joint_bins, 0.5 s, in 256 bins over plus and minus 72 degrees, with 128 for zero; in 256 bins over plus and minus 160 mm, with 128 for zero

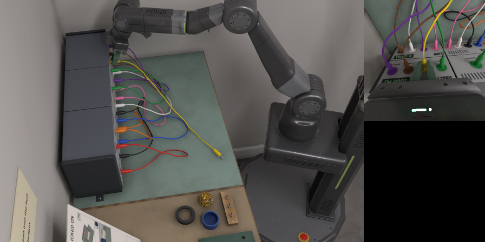R joints -7 46 44 5 73 -16, 759 38 147, 29 12 -95, -38 93 1, 10. Torso joints 358. Base. Camera 263 1071 1130, 15 -63 -77, -97 -22 -1

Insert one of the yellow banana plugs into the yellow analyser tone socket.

128 125 132 128 127 127 50 128 129 128 128
